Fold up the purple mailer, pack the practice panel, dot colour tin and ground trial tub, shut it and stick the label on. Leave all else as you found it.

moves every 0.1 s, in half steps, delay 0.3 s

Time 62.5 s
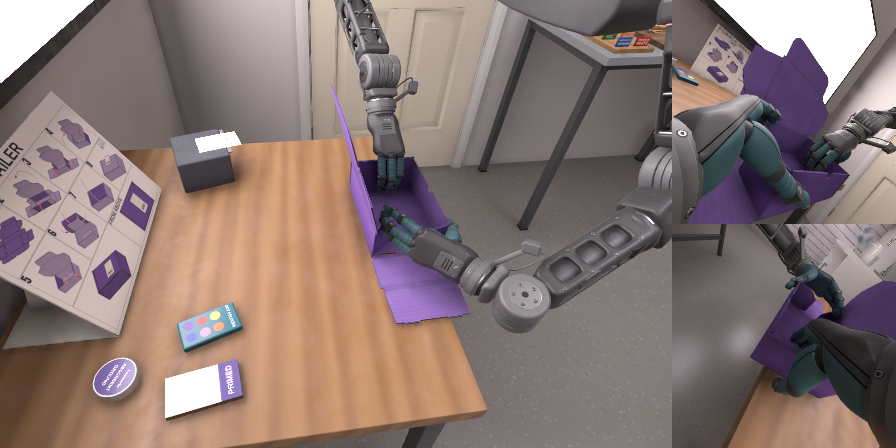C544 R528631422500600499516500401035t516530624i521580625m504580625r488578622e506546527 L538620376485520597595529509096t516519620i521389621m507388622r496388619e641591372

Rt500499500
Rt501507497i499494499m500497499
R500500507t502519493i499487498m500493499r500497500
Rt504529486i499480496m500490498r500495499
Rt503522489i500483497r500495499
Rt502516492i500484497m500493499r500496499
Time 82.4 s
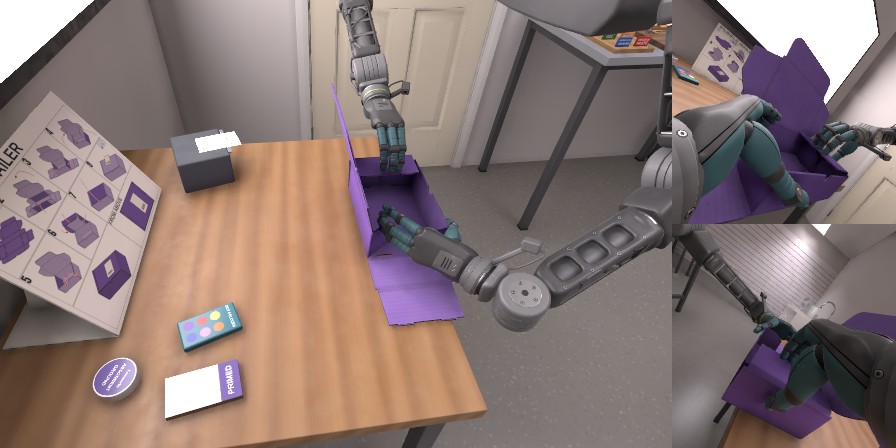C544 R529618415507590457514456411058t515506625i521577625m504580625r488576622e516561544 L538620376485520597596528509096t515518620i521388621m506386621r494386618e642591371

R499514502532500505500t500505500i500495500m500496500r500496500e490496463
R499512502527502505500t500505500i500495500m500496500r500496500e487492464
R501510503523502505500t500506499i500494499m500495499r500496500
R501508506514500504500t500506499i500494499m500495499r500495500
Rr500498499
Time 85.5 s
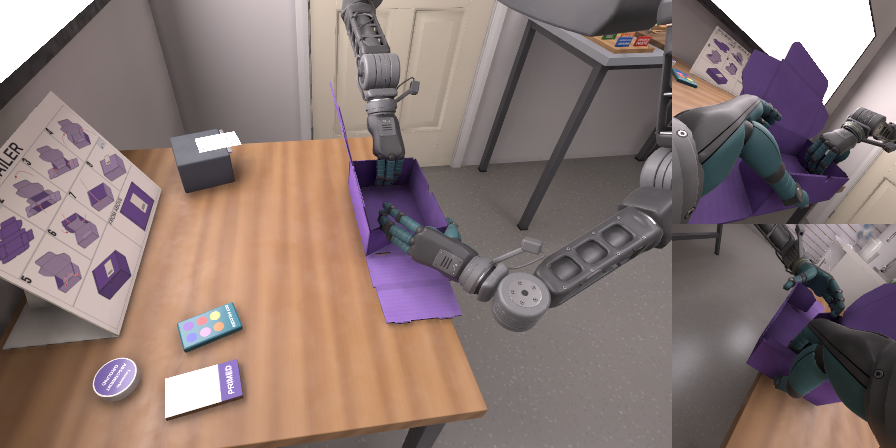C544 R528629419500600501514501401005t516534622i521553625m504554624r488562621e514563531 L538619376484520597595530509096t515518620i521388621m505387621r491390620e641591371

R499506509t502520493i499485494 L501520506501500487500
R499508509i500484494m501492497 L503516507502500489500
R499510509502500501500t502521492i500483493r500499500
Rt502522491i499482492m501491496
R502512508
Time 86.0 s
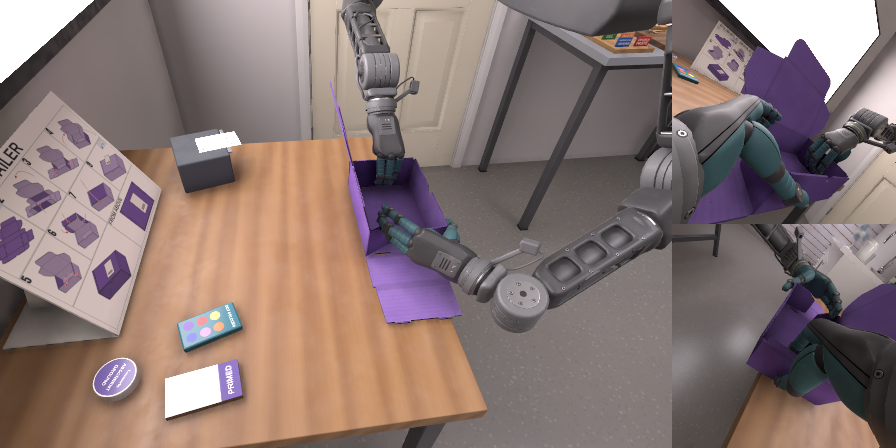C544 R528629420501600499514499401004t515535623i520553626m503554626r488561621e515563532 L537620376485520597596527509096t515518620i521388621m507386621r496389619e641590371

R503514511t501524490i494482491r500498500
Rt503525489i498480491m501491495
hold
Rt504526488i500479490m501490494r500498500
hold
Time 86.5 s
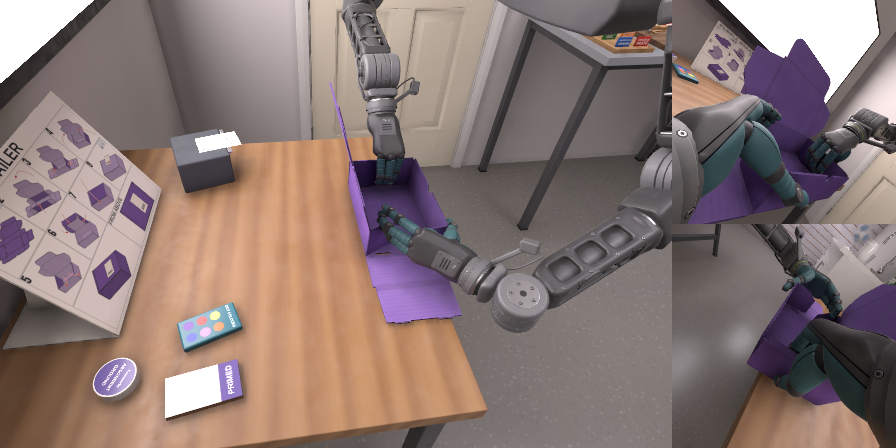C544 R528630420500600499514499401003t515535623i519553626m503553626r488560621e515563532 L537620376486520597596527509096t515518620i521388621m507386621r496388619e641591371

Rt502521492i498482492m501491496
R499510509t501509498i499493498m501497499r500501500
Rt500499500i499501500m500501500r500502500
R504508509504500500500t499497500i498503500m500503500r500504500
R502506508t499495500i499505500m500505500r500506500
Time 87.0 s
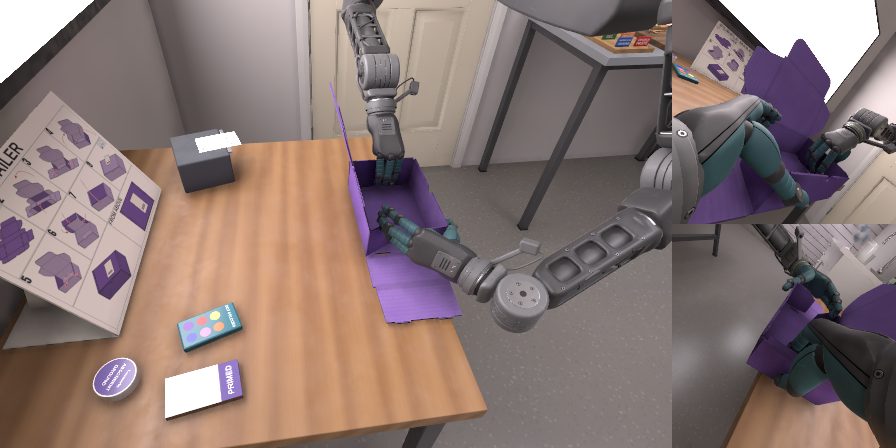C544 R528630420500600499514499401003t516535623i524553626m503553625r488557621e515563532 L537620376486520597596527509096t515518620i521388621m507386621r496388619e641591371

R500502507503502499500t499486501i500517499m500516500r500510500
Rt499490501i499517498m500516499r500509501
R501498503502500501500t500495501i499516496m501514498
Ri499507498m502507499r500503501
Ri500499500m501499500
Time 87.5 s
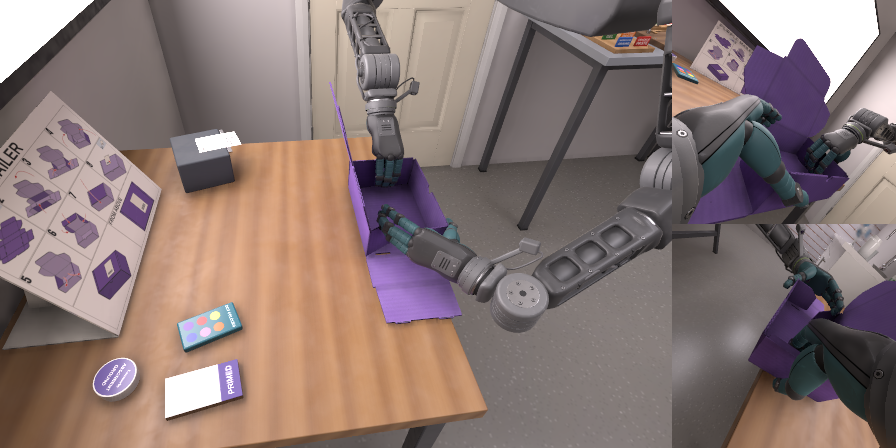C544 R528630421500600501513501401024t515526623i522565627m503565626r488566621e515563532 L537620376486519597596527509096t515518620i521388621m507386621r496388619e641591371

Ri500495502m500496501
hold
hold
Ri500498500m500498500
Rt500504500i500499500m501500500r500494500 Lr494504502
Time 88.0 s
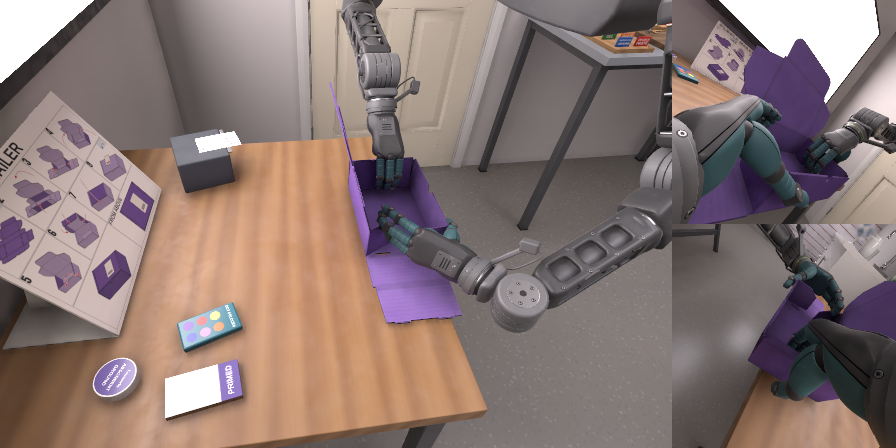C544 R528630421499600502513502401033t515524624i521572625m504572625r488571622e515563531 L537620376486519597596527509096t515518620i521388621m507386621r496388619e641591371

R501502506i500500499m500501500 Lt500502500i501498499m498500500r494501500
R501502506498500499500i500501500m500501500r500494500 Lt499503499i501497498m498498499r493497498
R500502507t500503500i500501500r500501499 Lt499503498i500496497m497498498r493496498
R500502507t500503500 L502514504t498502498m497499499r492496498
R501502506498502499500t500503500 Lr491496498
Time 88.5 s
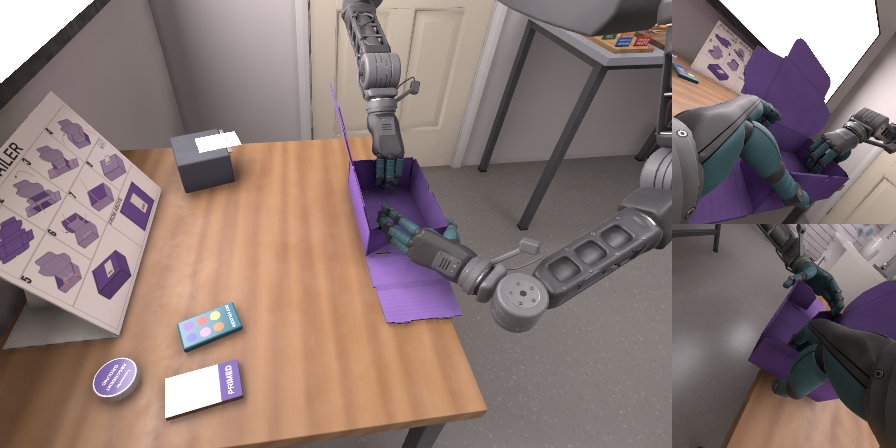C544 R528630421500600501513501401029t515528624i521571625m504572625r487567622e515563532 L537620377486519597596527509096t515520619i521387620m507385621r496387618e641591371

R501502503t500503500r500499500 Lt501501499r490497498
Rt500503500r500499500 Lt502500500r488497498
R498502499r500499500 L500504500r487497498
R499504497t500499500i500499500m500499500 L500484500r486497499
Rt500504498i500496499m500497499 L498468499r487497499
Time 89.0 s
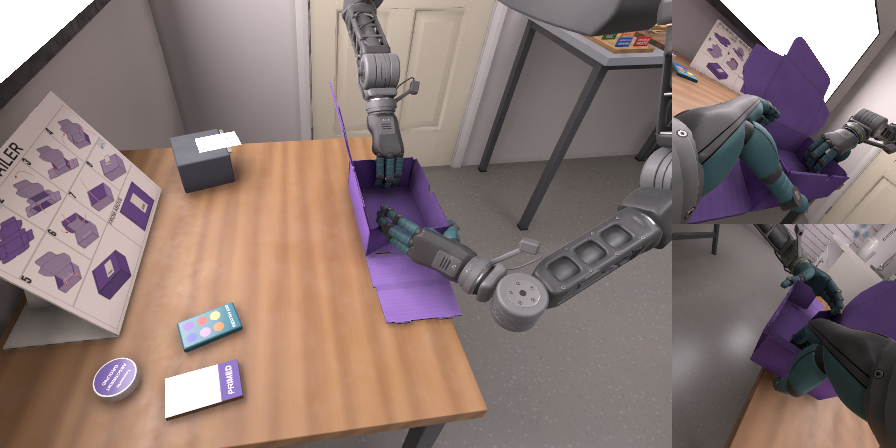C544 R528630421500600500512500401026t515531624i521572625m504572625r487570622e515563533 L538620377486519597596527508096t514522617i521384618m507382619r496385616e641591371

Rt501510497i500492499m500496499r500498499 L498460499r489499500
Rt501515495i500490498m500495499r500497499 L497464501
L500480500r503501501
Ri499493498m500497499 Lr507502501
Rt500506498i499493498m500497499 L500500500r507502501
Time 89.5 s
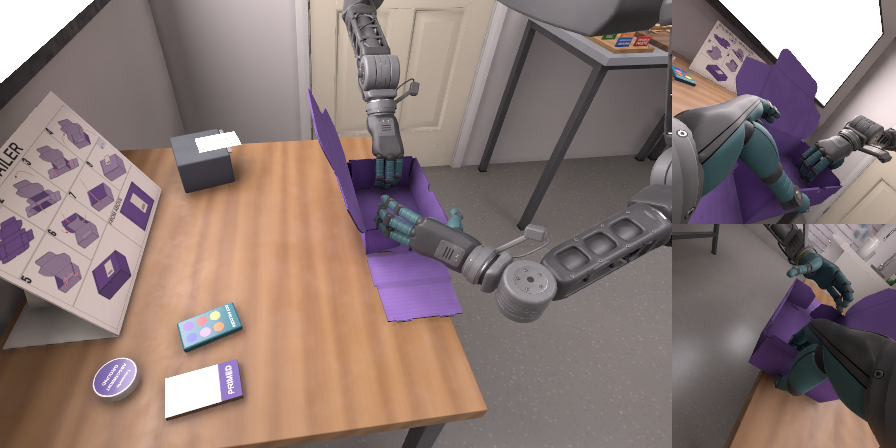C544 R528631421500600500512500401017t516536623i521568625m504569625r487569621e515563533 L538613377486519597597524509096t515522617i521384618m504383620r480381614e644589369

Lr504501501
hold
hold
Ri500494499
R498500499
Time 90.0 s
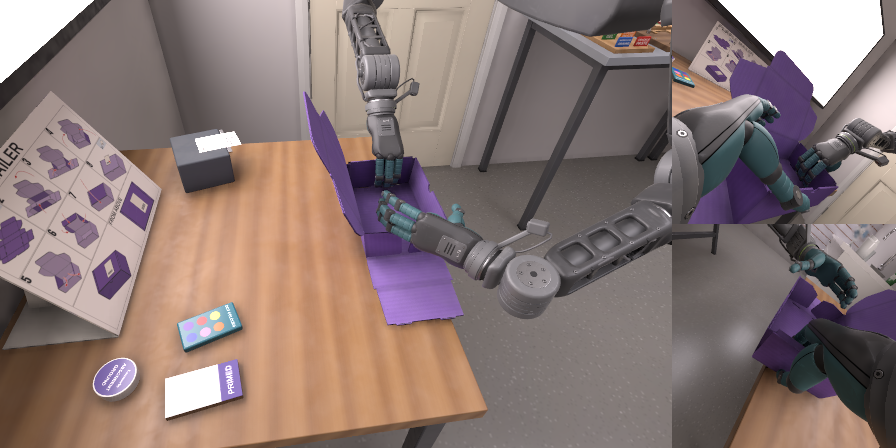C544 R528631421500600500512500401007t515543621i520563624m504565624r487567621e515563533 L538612377486519597597523509096t515522617i521384618m504383620r487383616e645589369

Rm500498500
hold
Rt501506498i500494498
L503500502t500496502i500504503m500505503r500505503
L531492526498500499500t500489506i500511507m500512506r500512506
L561484554494500501500t500489506i500512506m500512505r500512505e578484522
Rm500498499 L561486573479500504500i500513505m500512503r500512503
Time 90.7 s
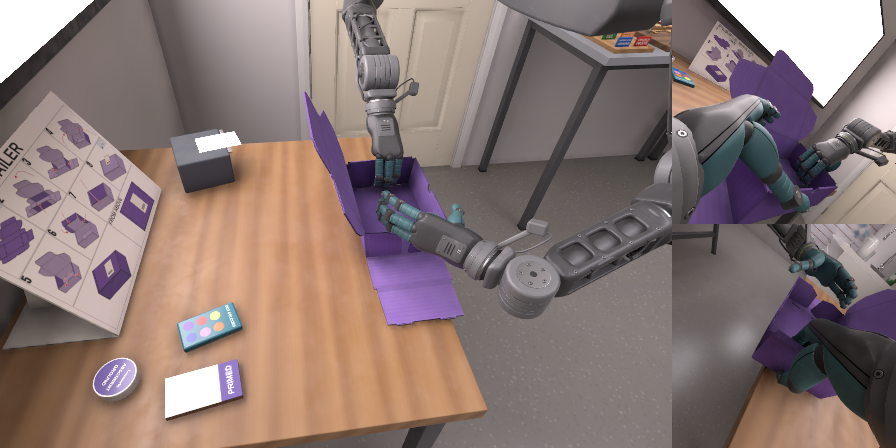C544 R528631421500600500512500401006t515542621i521563624m504564624r487567621e515563532 L538612377486519597597523509096t515522617i521384618m504384620r488383616e645589369

L538490575462500505500t500488502i500511502m500511501r500511501
R498500499 L513490571453502508500t500489501i500511501m500513500r500513500
L501492567450504509500t500492501i500512500m500512500r500512500
L501496564448506508500t500488500i500511500m500512500r500512500
L502498562448508508500t500488500i500511500m500512500r500511500
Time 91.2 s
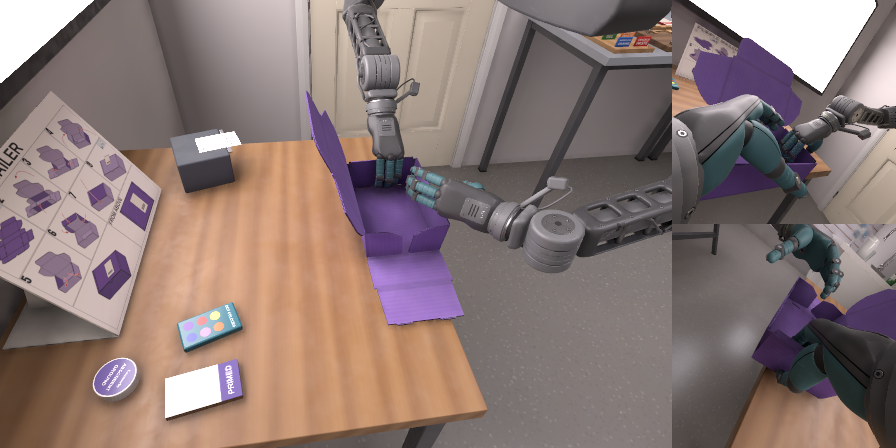C544 R528631421500600500512500401006t515542621i521563624m504564624r487567621e515563532 L549609393486538591596527504090t515506624i521402626m504402625r488401622e661584373

L500496561449510506500i500505500m500505500r500505500
L498496560450512505500t500492500i500504500m500504500r500504500
L499498558452516506500t500497500i500503500m500502500
Rt501506498 L499500558452518506500t500501500i500501500m500501500
L498516560456516503500t500495500i500504500m500503500
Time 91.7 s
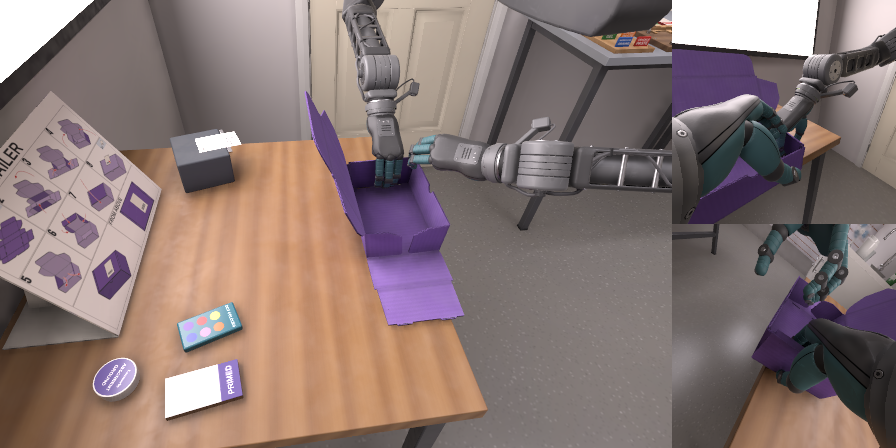C544 R528631421500600500512500401006t515542621i521563624m504564624r487567621e515563532 L549609411488579561593530479058t515490624i521417626m504418625r488417621e666577365

Rt501505499 L497530559463514503500t500498500i500501500m500501500e468538532
Ri500494498m500498499 L498524538479510504500t500492500i500504500m500502500e480526528
L499510513t500501500i500499500m500499500
Rt501506498m500497499 L502504497498500499500
L500500496
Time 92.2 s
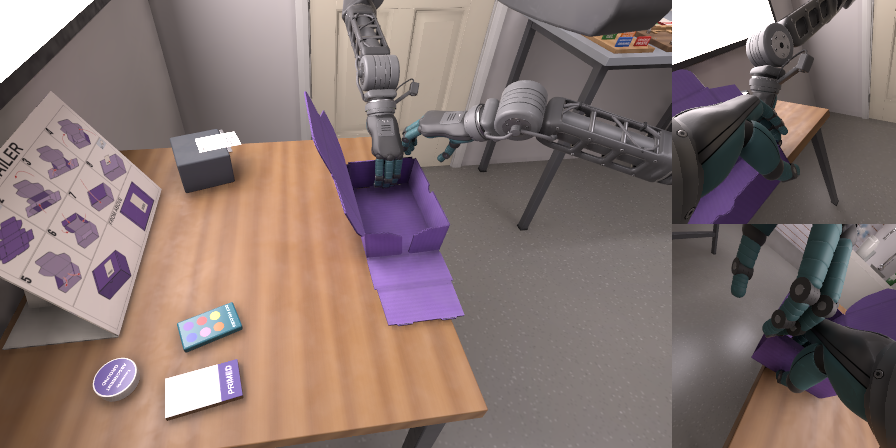C544 R528631421500600500512500401006t516542622i521563624m504564624r487567621e515563532 L549614425491594532587523457050t515485625i521421626m504420625r488419622e658583368

hold
L499500502
Ri500494498 L499504497
L500510493
L500514493
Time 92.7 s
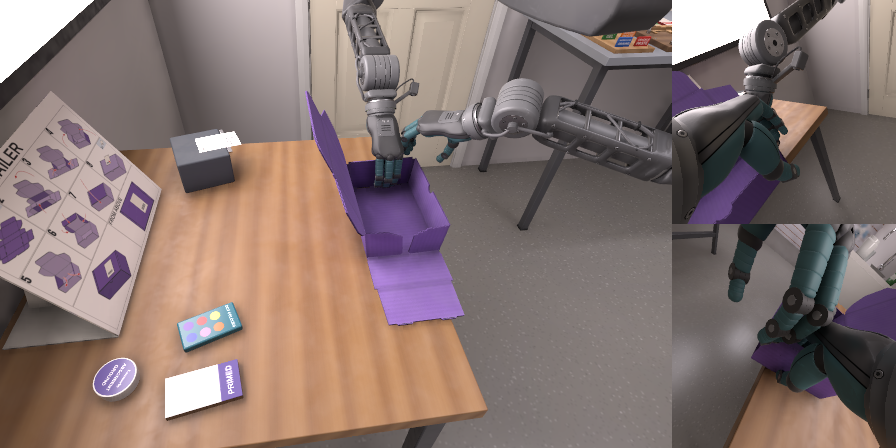C544 R528631421500600500512500401006t516542622i521562624m504563623r487567621e515563532 L549614424491595531588522457052t515487625i521420626m504420625r488419622e658583368

L499518497500498500500
L500522500
L503526499r498501501
L503532499
L503536499
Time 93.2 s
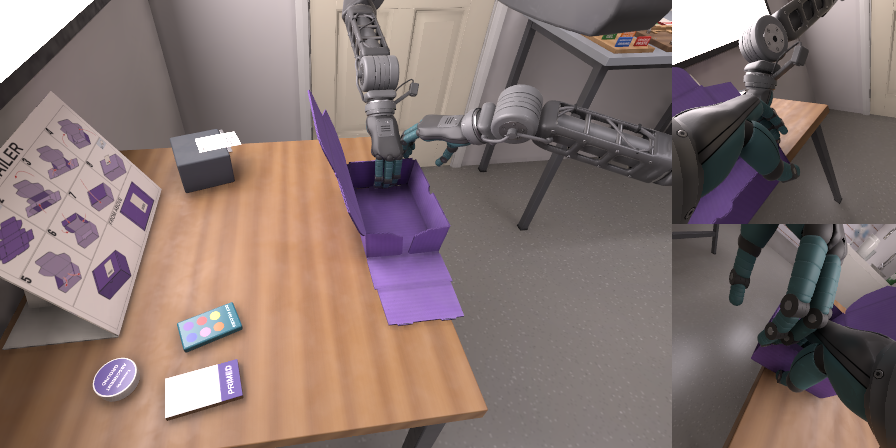C544 R528631421501600500512500401006t516542622i521562624m504563624r487567621e515563532 L548617424489594531587524458052t515487625i521420626m504420625r489418621e659583368

Rm500497499 L504534498
Lr497505502
L504528498r497506502
Lr497507502
Rt500505499i499495499 Lr496507502
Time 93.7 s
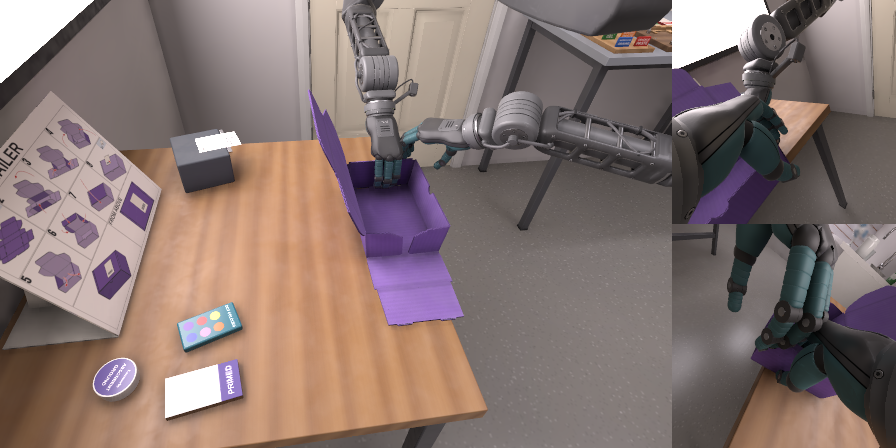C544 R528631421501600500512500401006t516542622i521562624m504563624r487567621e515563532 L548618424486594531587527458052t515487625i521420626m504419625r490415620e660582369

R498496499501498503500t500502500i500498500m500499500 Lr495508502
R497494498t500499500i500501500m500501500r500501500 Lr496508502
R496494495499498502500t500497500i500503500m500503500r500503500 Lr496509502
R494492494t500495500i500505500m500505500r500506500 Lr496510502
R495482497t499487500i500508500m500508500r500504500 Lr495510502
R498470499t499484501i500509500m500509501r500500501 Lr495510502
R500478500t499488501i500508500m500508501 Lr495511502
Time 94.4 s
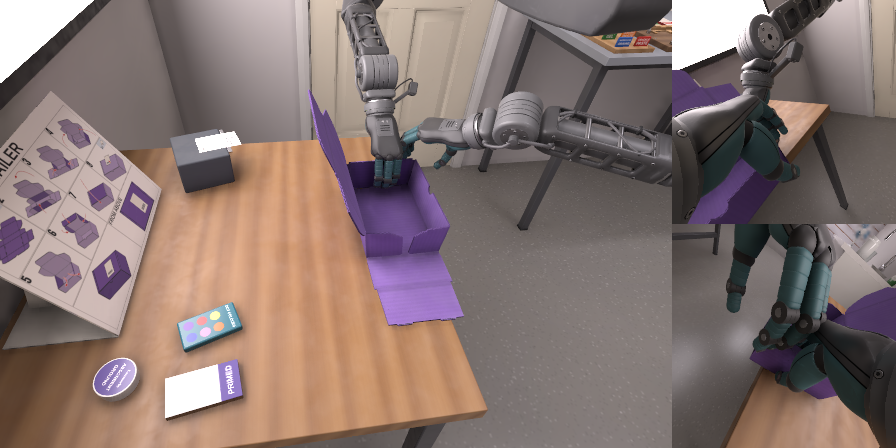C544 R527630420500600500514500401012t516538623i521565625m504565624r487569621e515563532 L548618424485594531586527458052t515487625i521420626m504419625r489416621e660582368

R500492500t500495501m501505501
Ri500499501m500498501
Ri500494500m500494500
Ri500494500 Lr496511501
Rt500504500i500496500m500499500
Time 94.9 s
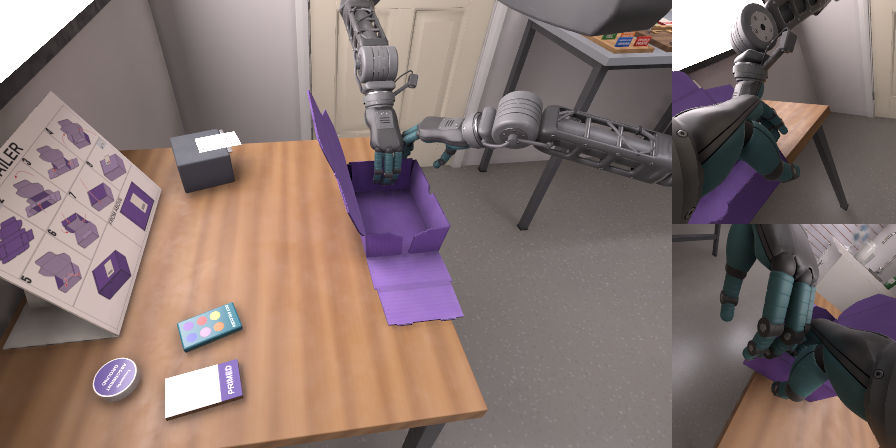C544 R527626420500600500514500401038t515523624i521576625m504576625r487572622e514561532 L548618424485594531586528457052t515487625i521420626m504419625r488418622e660582368

R502506501i500501500
R502514501t500504500 Lr496511501
R502518501t500504500
R502518501
R502514501t500504500 Lr496511500
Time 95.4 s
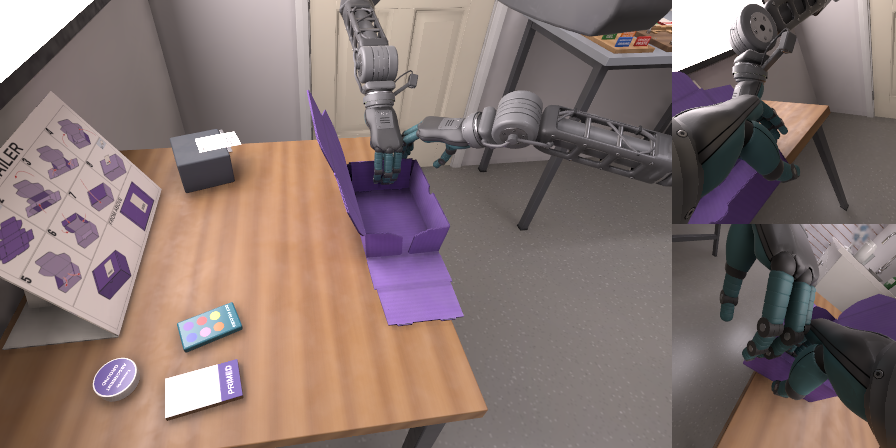C544 R527626420500600500514500401030t515527624i521571625m504572625r487571622e514561532 L548618424485594531586528457052t515487625i521420626m504419625r488418622e660582368

Rt500503500
R500502500t500503500 L506524494
R500502500t500503500 L507514493
R501502498t500503500 L505504491r497512500
R501502498t500503500 L504496493
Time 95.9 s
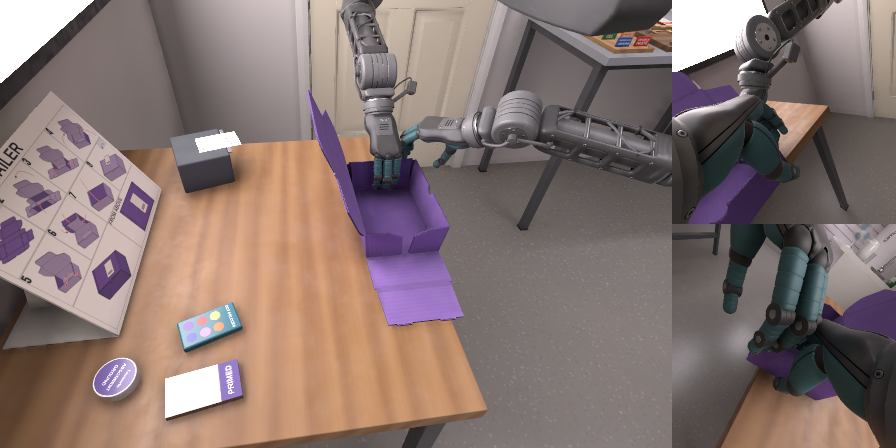C544 R527630420500600500514500401026t515532624i521573625m504573626r487571622e515563532 L548618424485594531586528457052t515487625i521420626m504419625r487419621e660582368

Rt500503500 L504492490
Rt500503500i499500500 L503488488r501507499
Rt500503500 L501496491r502505499
Rt500503500i500499500 L500506496r502503499
Rt500503500i500499500 L501514498r501497500
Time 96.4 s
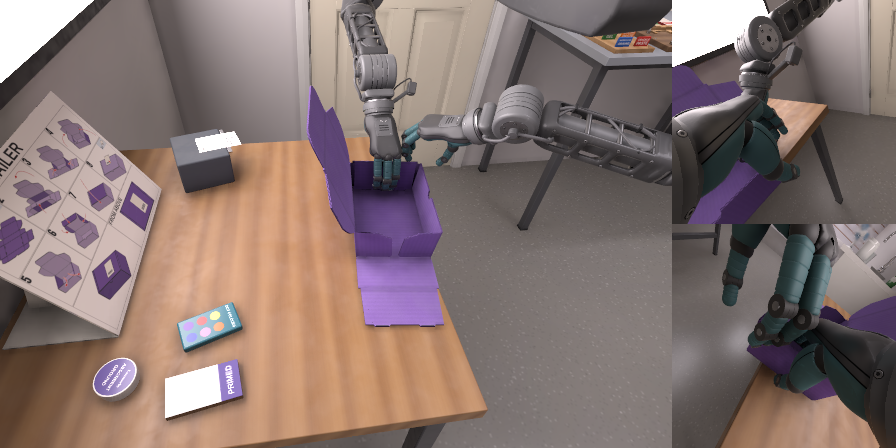C544 R527630420500600500514500401023t515536624i521575625m504573626r487570622e515563531 L549616423490595531587523457052t515487625i521420626m504419625r484428622e659582367

Rt500503500 L501518498r499495500
Rt500503500i500499500 L501524498r499492501
Rm500499500r500499500 L503530499r499492501
Rt500502498i500496499m500498499 L503536499r500491502
Rt500507497i500493499m500496499r500498499 L503540499
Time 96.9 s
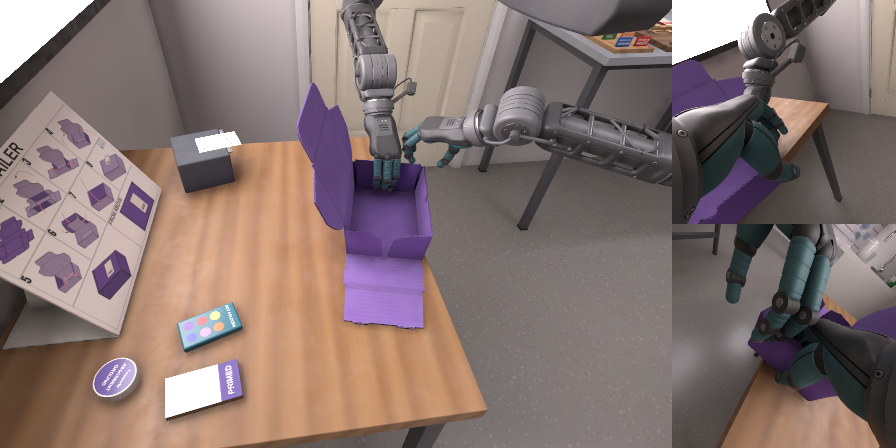C544 R527630420500600500514500401019t516541624i521576626m504573626r487570622e515563532 L549617422490595531588523458052t515487625i521420626m504419625r486430620e659582367

Rt501513494i500490498m500495498r500497499 L503538499r499488504
L504536500r498487506
Rt501505498i500496499m500499500r500499500 Lr497485506
Rt500501500 Lr497485507
Rt501500500i500499500m500501501 L502532501r496483507
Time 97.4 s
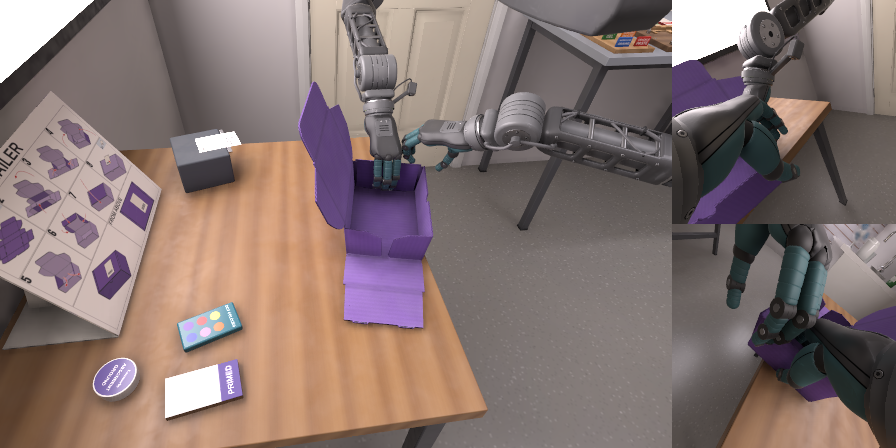C544 R527630420500600500514500401010t516546622i521572625m504569624r487568621e515563531 L549618422487594530587526458052t515487625i521420626m504419625r489429616e660581367

R500498500t501506498i500496500m500499500r500499500 L502516501r496483507
Rt501508496 L501498503r495482507e489508503
Rt501509496i500495499m500498499 L498482503
R499500502500498500500i500495499r500499500 L495464504r499496501
R500500500500494500500t501508497i500493498m500498499 L498470499r502506499
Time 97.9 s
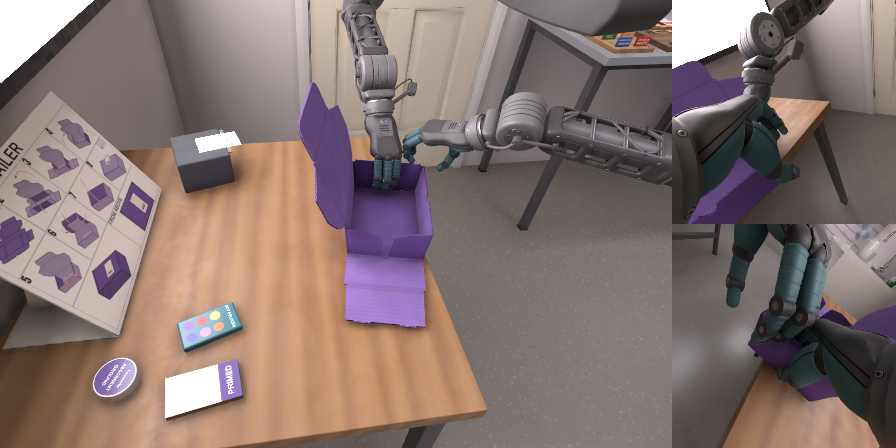C544 R527630420500600500514500401008t516546622i521570625m504568625r487567621e515563532 L550617421487595530587525458052t515487625i521420626m504419625r488422620e661581367

R500500500500490500500t501511495i500491498m500497499r500498500 L501488498r502507499
R499500502500488500500t502514493i500490497 Lr502507499
R499500502500488500500
R499500502500488500500t501515492i500488497m500497499r500501500
R500500500500488500500t501515493
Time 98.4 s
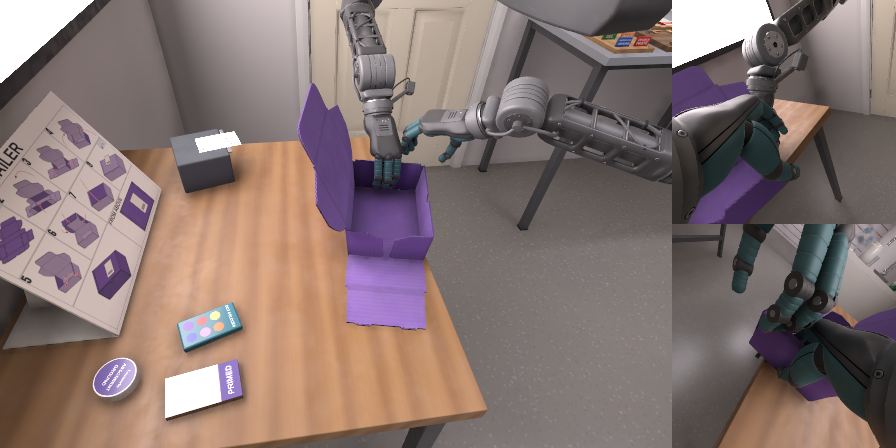C544 R527630420500600500518500402005t516548621i521570625m504567624r487565621e514562531 L549612422491595531588522458052t515487625i521420626m504419625r486415622e658582366

R500500500500492500500t501514493
Rr500499500
hold
hold
hold
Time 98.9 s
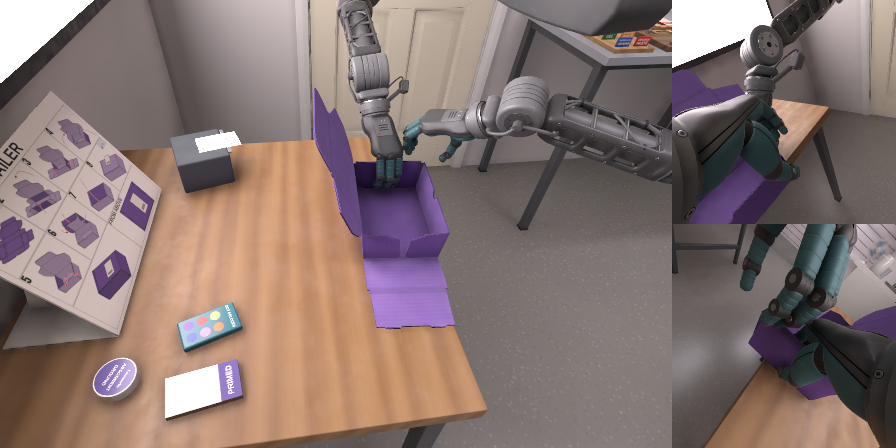C544 R527630420500600499528499404004t516549621i521570625m504567624r487565621e513561530 L549612422491595531588522458053t515487625i521420626m504419625r487419622e658582366

Rm501496499r500501500
R501502503
hold
hold
Rr500499500
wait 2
R496500500502496501500 L494502499
R488500500502490501500 L487502494
R482500498500488500500e491486492 L483502494
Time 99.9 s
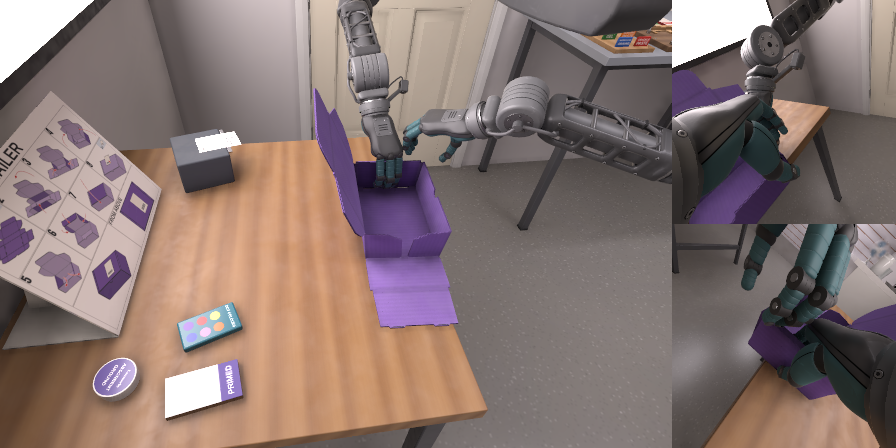C544 R527630420500600499527499404004t516549621i521570625m504567624r487564621e513561531 L549612422491595531588522458053t515487625i521420626m504419625r487419622e658582366

R482500498500490500500 L484504495500498500500
R491500499500494500500 L490504496
R498500499
hold
Rt501518491i499485496m500494498r500501500 Lr500500499
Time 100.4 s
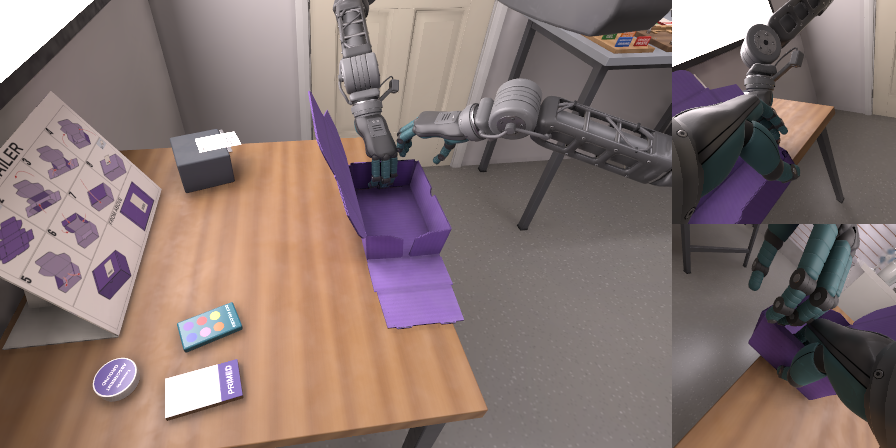C544 R523630420500600500535500406004t516549621i521570625m504567624r487564621e512559529 L546613421491595531588522458053t515487625i521420626m504419625r488419622e656583366

Rt502521489i499484495
hold
Ri499483496m500493498r501497499
hold
R500498500i500483495
Lr499499501
Rt502522488i500483494m500492497r500498500
hold
Rt501517492i499486496m500494498r500499500 L500504500
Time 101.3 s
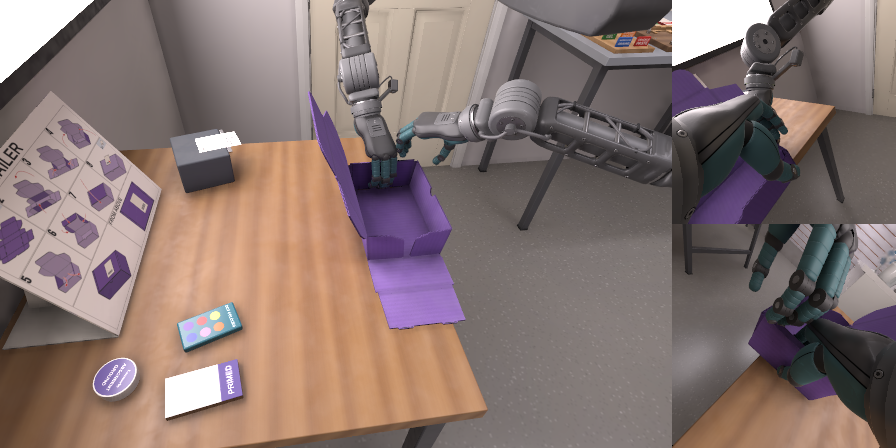C544 R523630420500600500535500406003t516549622i521569625m504566624r488563621e512559529 L546613420491595531588522458053t515487625i521420626m504419625r488420621e656583366

Rt500512495i499489498m501496499 L501510498500502500500
Rt500509496i499491498m501497499r499500500 L501518498
Rt500507497i500493498m501498499 L499520497
Rt499506497i500494498r500501500 L501522498
Rt499505498i500495499m500499500 L500522500
R503498499r501500500 L500528500
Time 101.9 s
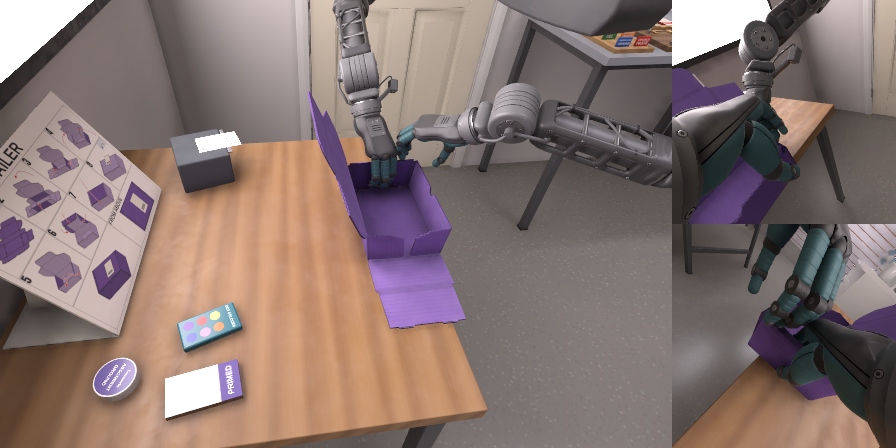C544 R523630420500600500535500406004t516548622i521569625m504566624r488563621e512558529 L546615420490595531588523458053t515487625i521420626m504419625r487419622e656583366

Rt500505499i500496500 L502534501r499499500
Ri500496499 L503538499
Lr498498501
Lm498499502r498499502
Rt499504498
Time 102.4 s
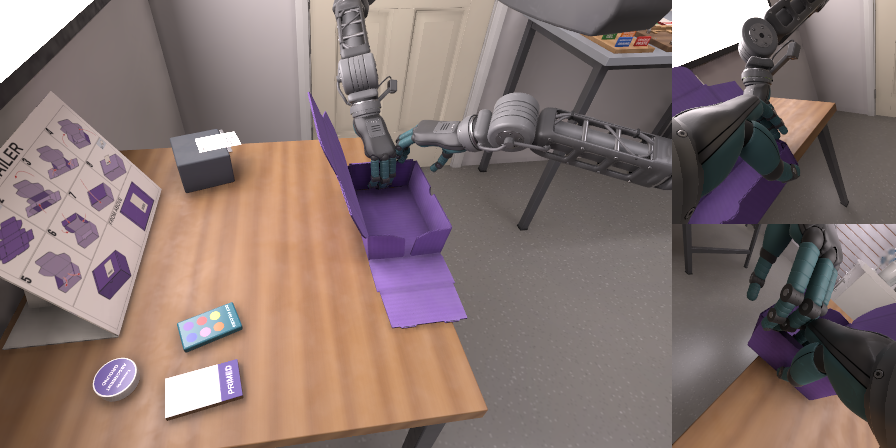C544 R523630420500600500535500406006t516547623i521569625m504567625r488564621e512558529 L545617420487594531587526458052t515487625i521420626m505420624r489420621e657582366

Lm497499503r497499502
hold
Lr497498502
Rt500503499i500498500m500499500 Lm497498504
Rt500501500i500499500m500499500 Lr497497503
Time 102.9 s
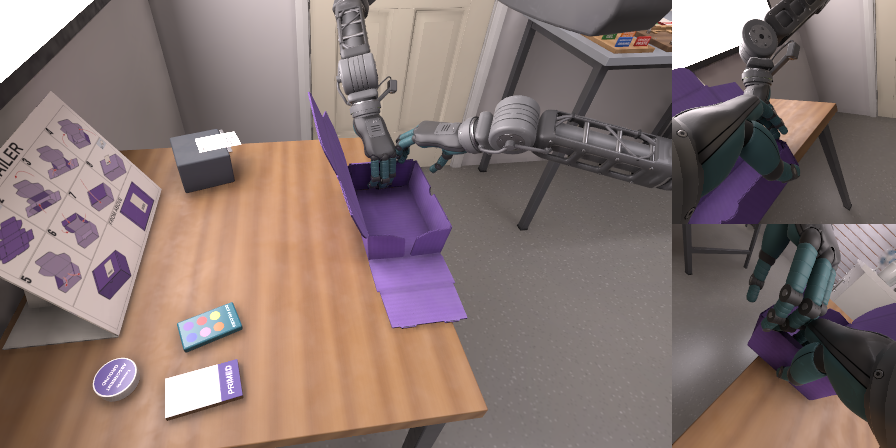C544 R523630420500600500535500406006t516547623i521569625m504566625r488564621e512559529 L545618420485594532586528458052t515487625i521420626m505420624r488421620e658582366

Rt500498500i500502500m500502500r500502500
Rt500496500i500504500m500505500r500505500 Lr497496503
Rt500485500i500510500m500510500r500509500 Lm497497503
Rt500478500m500507500r500505500 Lr497495502
Rt499482501i500503500m500501500
Ri500496500m500495500
Ri500492500 Lr498495501
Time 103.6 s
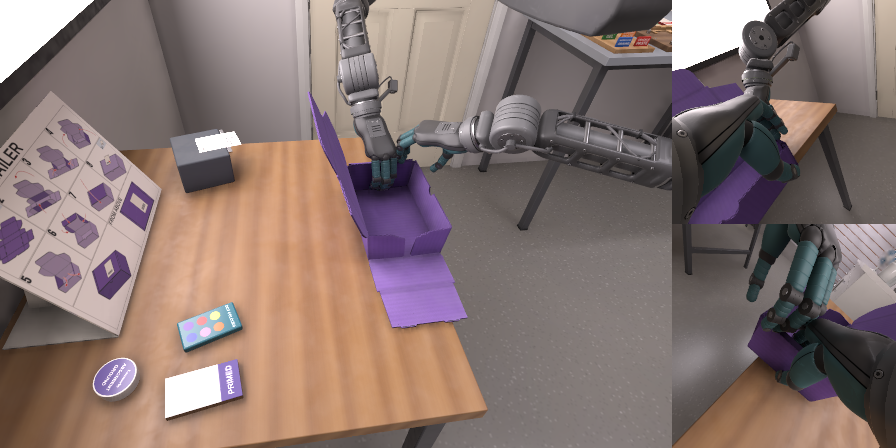C544 R523630420500600500535500406027t516534623i521578625m504575625r488571621e512559529 L546617420485594532586528458052t515487625i521420626m504420625r487420622e658582366

Ri500493500
R501490498500502500500r499500501
R500472493500510500500
R499466490499512502500
Lr498495500
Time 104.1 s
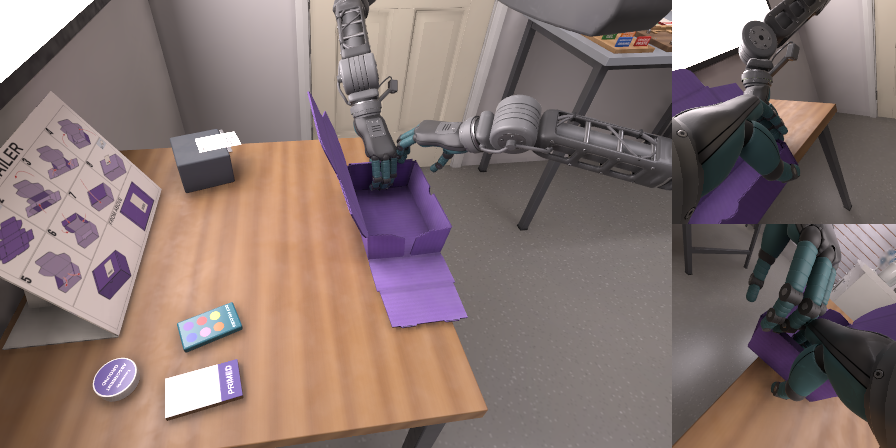C544 R523630420500600500535500406032t515523624i521571625m504570625r488571621e512559529 L546617420485594532586528458053t515487625i521420626m504419625r487420622e658582366

R500494500502502501500
hold
hold
R496464502499506502500
R490430505499512502500 Lr499497501
